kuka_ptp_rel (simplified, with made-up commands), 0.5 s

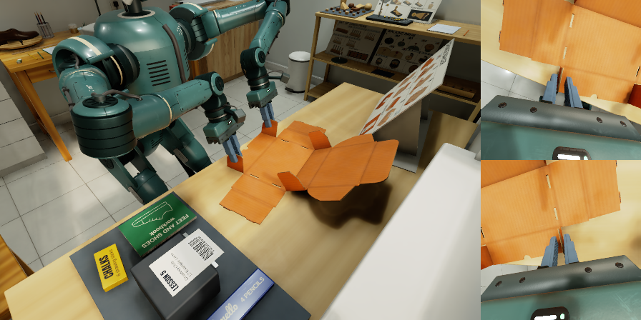R joints 97 34 -102 129 -111 83 -77, 387 -94 856, 35 -1 -94, -10 -100 -2, 13. L joints 109 39 -116 129 -109 67 -90, 404 115 855, 35 -7 -93, -9 -100 4, 16. Torso joints 299. Base. Camera 678 -609 1339, -36 67 -64, 89 46 -1

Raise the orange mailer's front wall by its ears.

R: PTP_REL {A1 0.04, A2 -0.52, A3 -0.31, A4 0.18, A5 -0.76, A6 0.74, A7 0.59}
R: GRIP(0.2)
L: PTP_REL {A1 0.02, A2 -0.70, A3 -0.16, A4 0.20, A5 -0.97, A6 0.94, A7 1.05}
L: GRIP(0.0)
